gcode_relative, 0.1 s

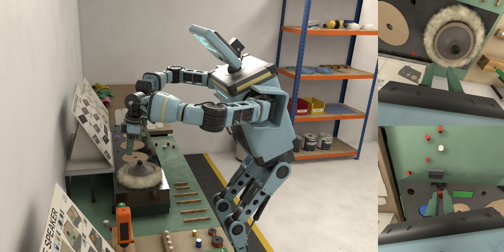R 525 -248 174, -1 0 -100, -28 96 1, 12. L 648 287 249, 15 1 -99, 0 100 1, 30. Base. Camera 731 1609 835, -23 -91 -34, -97 23 3

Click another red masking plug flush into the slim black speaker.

T1 G91 G1 X0.9 Y1.0 Z-0.8 A0.0 B0.0 C0.0 S0.2
